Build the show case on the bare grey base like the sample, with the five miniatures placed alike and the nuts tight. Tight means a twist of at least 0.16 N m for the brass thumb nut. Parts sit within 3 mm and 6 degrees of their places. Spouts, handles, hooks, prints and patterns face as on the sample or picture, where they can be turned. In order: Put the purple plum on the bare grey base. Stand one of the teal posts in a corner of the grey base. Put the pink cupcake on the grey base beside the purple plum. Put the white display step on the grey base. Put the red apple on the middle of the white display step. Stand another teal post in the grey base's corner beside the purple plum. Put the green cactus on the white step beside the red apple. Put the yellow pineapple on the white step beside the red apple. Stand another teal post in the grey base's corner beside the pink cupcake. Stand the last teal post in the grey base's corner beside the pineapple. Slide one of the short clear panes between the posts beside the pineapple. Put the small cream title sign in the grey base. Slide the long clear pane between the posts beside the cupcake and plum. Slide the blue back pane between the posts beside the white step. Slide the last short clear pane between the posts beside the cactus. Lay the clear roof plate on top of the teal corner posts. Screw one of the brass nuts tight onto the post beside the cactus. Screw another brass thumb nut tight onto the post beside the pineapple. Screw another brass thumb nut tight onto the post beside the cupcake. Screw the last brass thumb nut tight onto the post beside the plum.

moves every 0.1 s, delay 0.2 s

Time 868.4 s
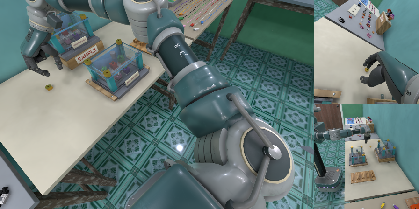C557 R402585344500600499422500437032t515523625i524570626m507571625r490540566l478539559e496535335 E459557

R471507501500519500500
R472512501500519500500
R474521501501519500500
R481525501501515501500
R491525499501510501500
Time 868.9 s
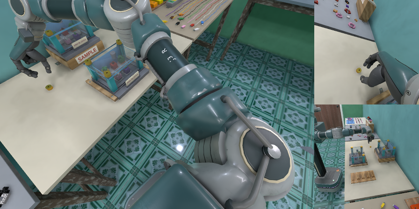C557 R387591346501600499405500468032t515523625i524570626m507571625r490540566l478539559e487536331 E459557

R498518499
R500508499500502500500
hold
hold
hold
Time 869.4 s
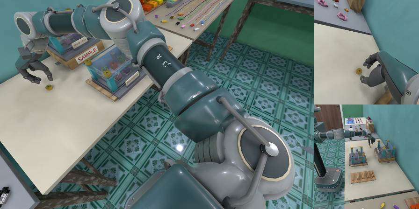C557 R383600346500600500402500481032t515523625i524570626m507571625r490540566l478539559e484540329 E459557

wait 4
R499509496
R497519494
R497524493
R499522496
R500513497
